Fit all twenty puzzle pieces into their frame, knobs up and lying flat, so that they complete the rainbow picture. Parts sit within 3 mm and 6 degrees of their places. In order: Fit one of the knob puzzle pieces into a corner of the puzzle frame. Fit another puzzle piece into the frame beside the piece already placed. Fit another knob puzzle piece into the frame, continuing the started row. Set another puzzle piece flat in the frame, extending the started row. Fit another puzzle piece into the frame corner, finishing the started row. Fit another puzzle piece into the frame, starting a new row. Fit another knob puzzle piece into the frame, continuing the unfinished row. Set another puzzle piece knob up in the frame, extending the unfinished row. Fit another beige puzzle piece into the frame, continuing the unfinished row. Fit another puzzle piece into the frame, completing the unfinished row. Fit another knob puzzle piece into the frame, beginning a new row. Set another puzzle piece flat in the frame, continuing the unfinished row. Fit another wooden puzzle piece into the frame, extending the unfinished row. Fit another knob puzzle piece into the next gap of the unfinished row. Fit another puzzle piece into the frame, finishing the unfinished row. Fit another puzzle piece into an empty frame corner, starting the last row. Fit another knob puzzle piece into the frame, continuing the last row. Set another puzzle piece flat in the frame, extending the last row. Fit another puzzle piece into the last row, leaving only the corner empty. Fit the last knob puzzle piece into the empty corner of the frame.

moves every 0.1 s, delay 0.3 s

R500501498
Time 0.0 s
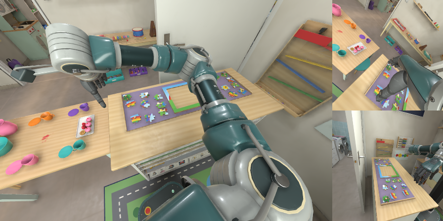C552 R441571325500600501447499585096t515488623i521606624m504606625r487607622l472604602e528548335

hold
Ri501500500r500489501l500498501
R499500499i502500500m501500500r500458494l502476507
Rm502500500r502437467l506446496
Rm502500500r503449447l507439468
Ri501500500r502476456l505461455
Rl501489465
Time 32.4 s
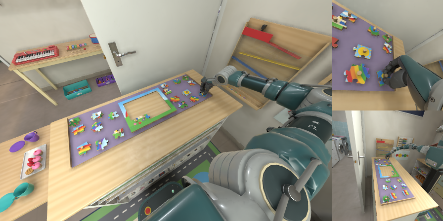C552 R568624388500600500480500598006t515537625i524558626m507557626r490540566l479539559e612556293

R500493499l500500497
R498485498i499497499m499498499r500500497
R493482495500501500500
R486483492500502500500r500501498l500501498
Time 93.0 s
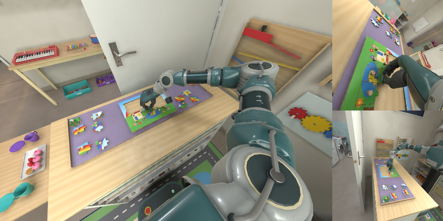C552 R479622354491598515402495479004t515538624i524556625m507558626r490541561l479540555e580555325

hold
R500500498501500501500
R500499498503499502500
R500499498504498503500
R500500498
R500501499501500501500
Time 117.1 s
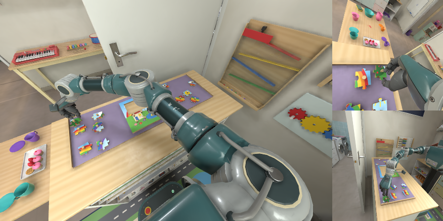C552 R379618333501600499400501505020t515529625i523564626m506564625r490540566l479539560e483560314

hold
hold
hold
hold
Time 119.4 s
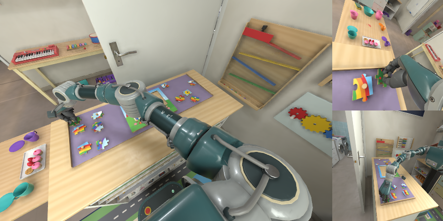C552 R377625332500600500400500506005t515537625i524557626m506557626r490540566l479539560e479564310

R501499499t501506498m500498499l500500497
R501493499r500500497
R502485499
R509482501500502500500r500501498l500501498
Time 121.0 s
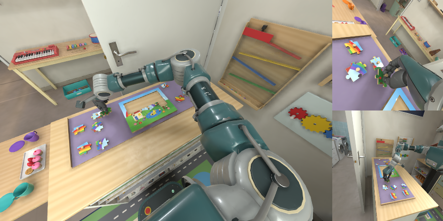C552 R422616345500600500417500556004t515538624i524557625m506557625r490541561l478540555e522551334

R556499515500519499500
R556501515500519499500
R556500515500520499500
R556501515500520499500e540497491
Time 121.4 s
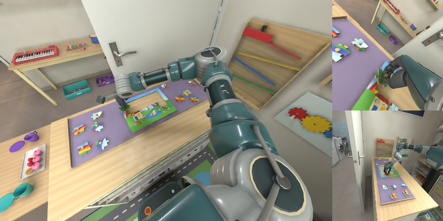C552 R447616352499600500436500577004t515538624i524557625m506557625r490541561l478540555e542548336

R556501515500519499500
R555500515500519499500
R554502513500518498500
R546501512500516499500
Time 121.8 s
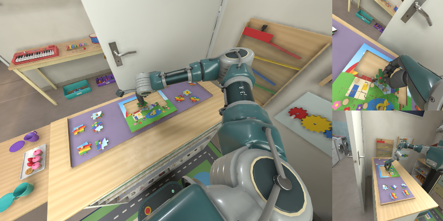C552 R471616359499600500462500592004t515538624i524557625m506557625r490541561l478540555e561549333

R536501509500513499500
R523504505500508499500e512498493
R512507502500504500500
R505509501500502500500
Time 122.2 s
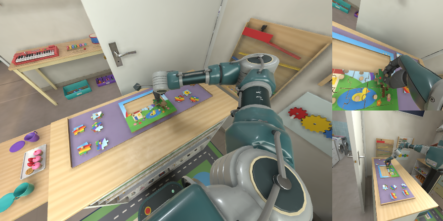C552 R495617366500600500489500599004t515538624i524557625m506557625r490541561l478540555e578551326

R501509500
R499506499
hold
hold
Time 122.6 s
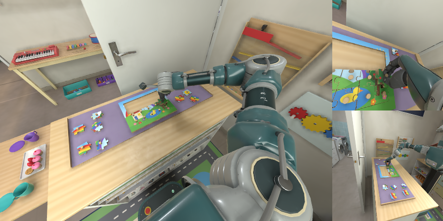C552 R498619367500600499493501600004t515538624i524557625m506557625r490541561l478540555e580550325

hold
hold
hold
R499500499
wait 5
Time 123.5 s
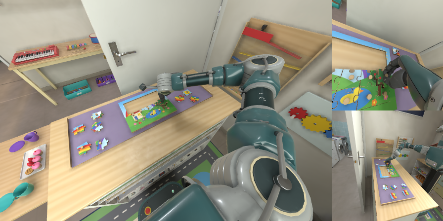C552 R498620367500600499493500600004t515538624i524557625m506557625r490541561l478540555e580550325

hold
R500500498t500505499
R500501496500498502500
hold
R500502497500499501500
R499503498
hold
R499502499
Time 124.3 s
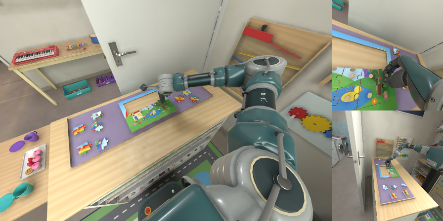C552 R498620366498600499491500600004t515538625i524557625m506557625r490541561l478540555e581551324

R500503499
R500504499
R500504499
R499504498
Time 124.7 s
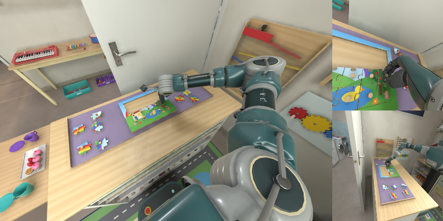C552 R498621366498600499491500600004t515538625i524557625m506557625r490541561l478540555e581551325

R500503498
R500502499
hold
hold
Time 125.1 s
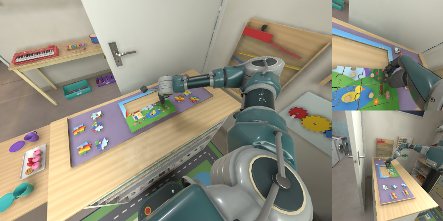C552 R498623366498600499491501600004t515538625i524557625m506557625r490541561l478540555e580552325

hold
Rt500502500i500498500m500499500
Rt501500500i500499500m500499500
Rt500499500i500501500m500501500
Rt500498500i500502500m500502500
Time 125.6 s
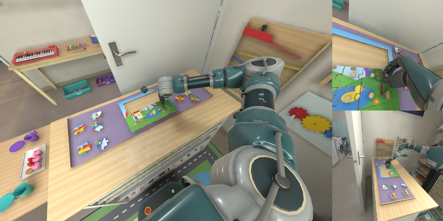C552 R498623366498600499491501600004t515538625i524557626m506557625r490541561l478540555e581552325

Rt500498500i500503500m500503500
Rt500497500i500504500m500503500
Rt500493500i500506500m500506500r500500502l500500502
Rm500504500r500499503
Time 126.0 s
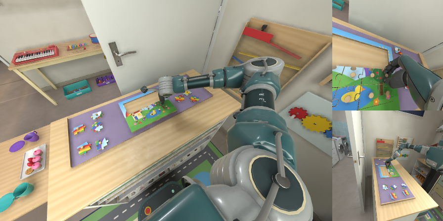C552 R498623366498600499491501600007t515536625i524558626m506558625r490541561l478540555e580552325

Rt500496499
Rr500500502l500500502
Rr500500502
hold
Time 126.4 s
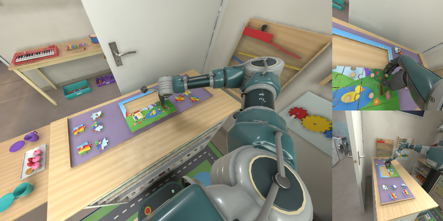C552 R498623366498600499491501600019t514530625i524564626m506564625r491540563l478540557e580552325

R499496498l500500501
R499487498500500498500r500500501l501499501
R501484500500498498500
R504489501501494499500
R510495503501488500500
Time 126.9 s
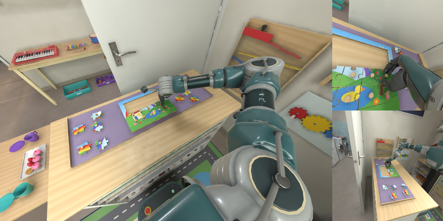C552 R498622366498600499491501600020t515529624i524565626m506564625r491540565l478540559e580551325

R516499506500482500500
R521500508499476500500
R524500509499471501500
R524500509500470501500e525500478
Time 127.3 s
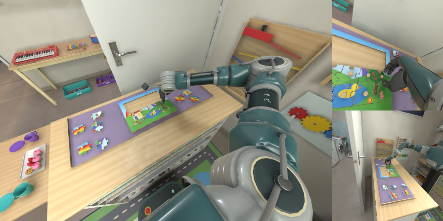C552 R500617367500600500481500598020t515529624i524565626m506564625r491540566l479539559e585550322

R524500510501471501500e518499482
R522500509500473501500
R519500508500477501500
R514501505501482501500
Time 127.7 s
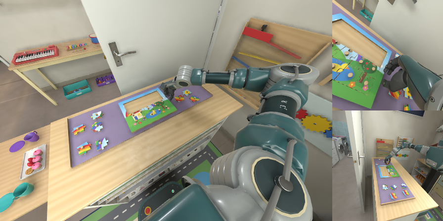C552 R510618371501600499444501583020t515529624i524565626m506564625r491540566l479539559e596552313

R508504503501488500500
R504505501500494500500
R501503499500498500500
hold
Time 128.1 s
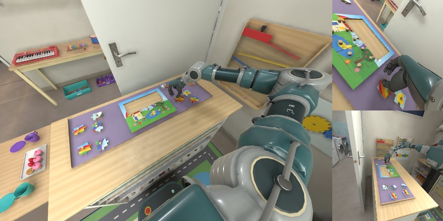C552 R519619375500600500420500560020t515529624i524565626m506564625r491540566l479539559e600552309

R500501498
hold
hold
hold
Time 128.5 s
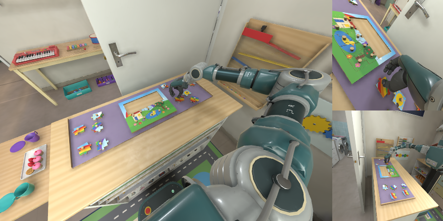C552 R520620376500600500417500555020t515529624i524565626m506564625r491540566l479539559e600553310

hold
hold
R499500498
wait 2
R504497499500497500500
R509494500500494500500
R514496501500490500500
R516499502500489500500
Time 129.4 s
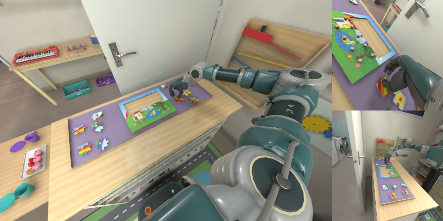C552 R520620376500600500416500555020t515529624i524565626m506564625r491540566l479539559e600553310

R513503501500491500500
R507505500501495500500
R503504500500498500500
R501502499500499500500
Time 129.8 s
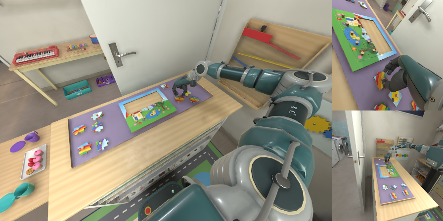C552 R527619377500600500409500541020t515529624i524565626m506564625r491540566l479539559e601553308

hold
hold
hold
R499503499
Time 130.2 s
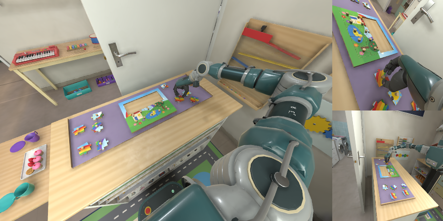C552 R528620377500600500408500539020t515529624i524565626m506564625r491540566l479539559e601553308

R499507499
R500511499
R500512499t500502500i500496500m500497500
R500509498t500504500i500494500m500495500
R500506498i500494500m500495500
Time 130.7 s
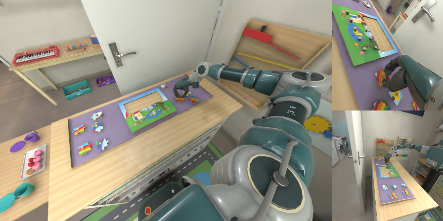C552 R528623377500600500408500539020t515529624i524565626m506564625r491540566l479539559e600554309

Rt500504501i500493500m500495500
Rt500503501i500493500m500495500
Rt500504500i500493499m500495500
Rt500506499i500494499m500494499
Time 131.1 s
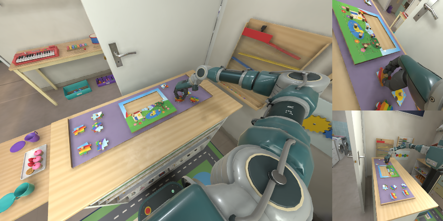C552 R528626377500600500408500539011t515533624i524559626m506559625r491540566l479539559e600554309

Rt500504499i499497499m500499499
Rt501507498i499497499m500499499r499500498l500500499
Rt501506498r500500497l500500498
R499493498m500498499l500500497
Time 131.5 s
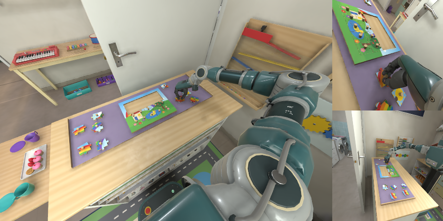C552 R528626377500600500408500539004t515535625i524553626m506555626r491540566l479539559e600554309

R498485498500501500500i499497499r500500497
R493482497500504500500
R485484494500508500500r499501498l500501499
R473489490500514500500
R463494486500520499500
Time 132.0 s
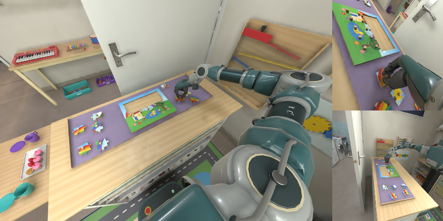C552 R527622377500600500408500540003t515536624i524553626m506555625r490540563l479539557e601554308

R459498484500523499500
R458500484500524499500
R456501484500525499500
R452500483500527499500e464497528
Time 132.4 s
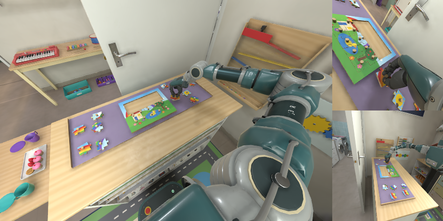C552 R517617373500600500418501557003t515536624i524553626m506555625r490541561l478540555e599553310

R449500482501529500500e455496532
R448499483502530500500e444497533
R449500482501530499500e434499531
R449501482500530499500e430500526
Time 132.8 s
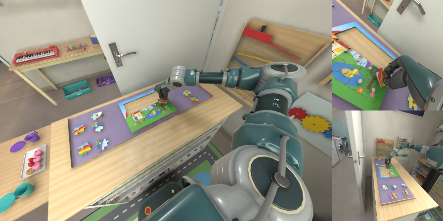C552 R497617367501600499445502583003t515536624i524553626m506555625r490541561l478540555e588552320

R448500482500529500500e424502519
R448500482501529500500e423503512
R453500482501527499500
R461500485500522499500e440499499
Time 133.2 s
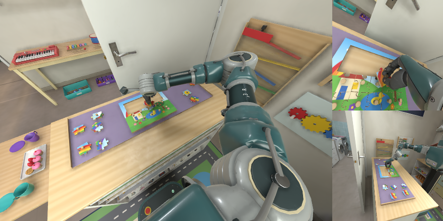C552 R472616358500600499491501600003t515536624i524553626m506555625r490541561l478540555e552551335

R473502489500515500500e458499497
R484506494501509500500e475502497
R493509496500505500500
R497509498
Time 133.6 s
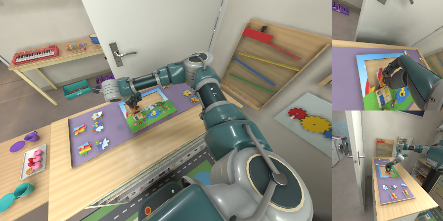C552 R454617352500600499528501596003t515536624i524553626m506555625r490541561l478540555e527553335

R499507499
R500504499
hold
hold
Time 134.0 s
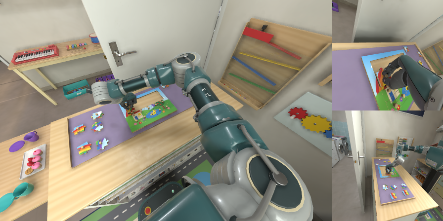C552 R450619350500600499534501594003t515536624i524553626m506555625r490541561l478540555e523553334

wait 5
R500501499501500501500
R502501499502499502500
R502502499
R501503499
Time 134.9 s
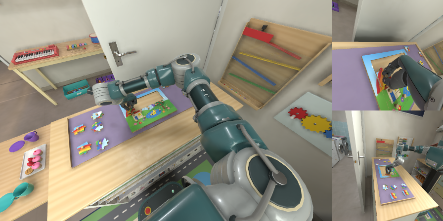C552 R450620351500600499534501594003t515536624i524553626m506555625r490541561l478540555e523554334

R500504499
R500505499
R500504499
R499504499
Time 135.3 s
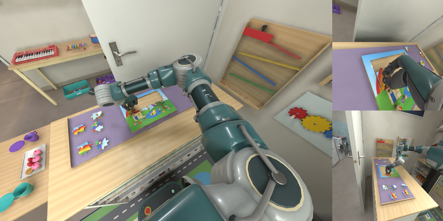C552 R451621351498600501533500595003t515536624i524553626m506555625r490541561l478540555e524554335

R499504499
R500504499501499500500
hold
hold
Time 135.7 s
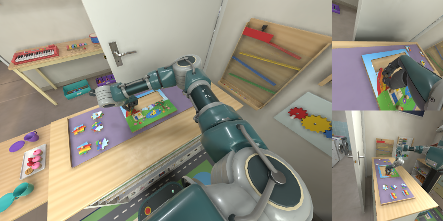C552 R451623351498600501533500594003t515536624i524553626m506555625r490541561l478540555e524555335

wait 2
Rt500502499i499498499
Rt501500500i500500501m500499500
Rt500499500i500501500m500501500
Rt500499500i500502500m500502500
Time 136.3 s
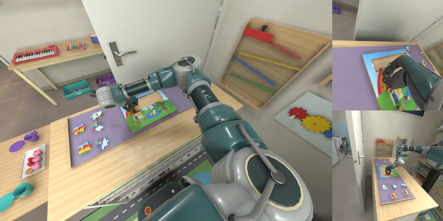C552 R451623351498600502532499595003t515536624i524553626m506555625r490541561l478540555e524556335

Rt500498500i501505501m500503500
Rt500497500i500504500m500503500
Rt500492500i500512500m500507500r500500502l500500501
Rt500495500i500509499l500500502
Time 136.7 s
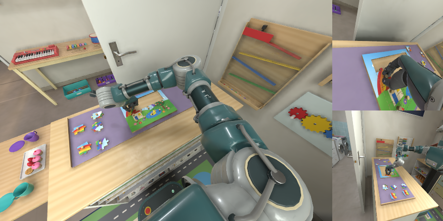C552 R451623351498600502532499595007t515534625i524555626m506557626r490541561l478540555e524556335

Rt500498500i500509499
Rt500501500i499503499r500500502l500500502
R499496498499500500500i499500500r500500502
R499488499498500498500t500502500r500500502
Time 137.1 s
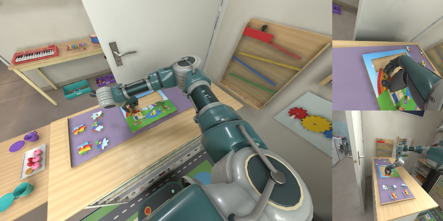C552 R451623351498600502532499595021t515528625i524564626m506563626r490541563l478540557e524556335

R496484497499498498500t500501500i500498501
R491488493500494499500i500499500r500499501l501499501
R481494486500489500500
R470498478500482500500e483494497
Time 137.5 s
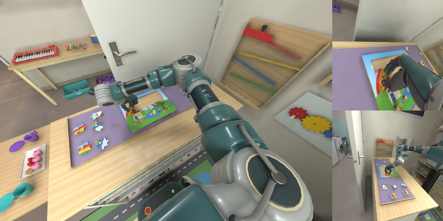C552 R450619351500600500531500595020t515530625i523565626m506564626r490541565l478540558e524554335

R462500472500476500500e478495495
R456501468500472500500e477497494
R454501466500470500500e476500493
R453500466500470501500e476500492
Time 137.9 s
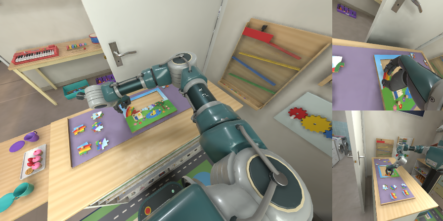C552 R441618344500600500511500599020t515530625i523564625m506564626r490540566l479539559e520553334

R457501469499473501500e479499492
R465500475500478501500e480499492
R475502482500484501500
R485505489500490501500
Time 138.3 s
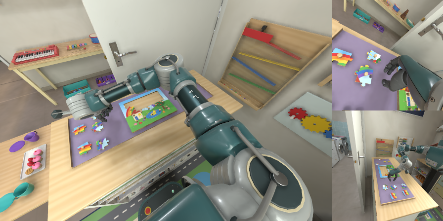C552 R421618330501600500467500594020t515530625i523564625m506564626r490540566l479539559e509552331

R492506494500495501500
hold
R500501499500500500500
hold
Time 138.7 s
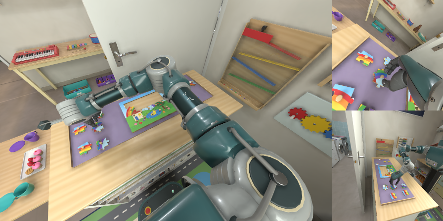C552 R411619323500600500448500585020t515530625i523564625m506564626r490540566l479539559e503553328

hold
R500501499
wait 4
R500501499
hold
hold
hold
R500504499
R500508499
